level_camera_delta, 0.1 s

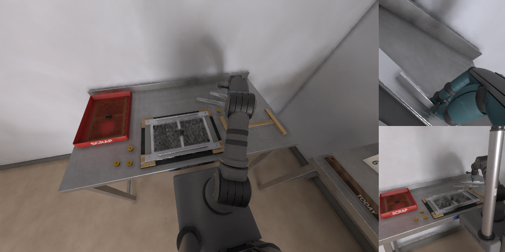R 275 592 681, 0 100 0, 42 0 91, 0, tips 13 34 104, 21 43 106, 5 44 105. Base. Head -12 54. Camera 629, 0 81 58, 100 0 0

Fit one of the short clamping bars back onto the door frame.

R500496500t507541469i492476487m498481487 B500500500 E500500
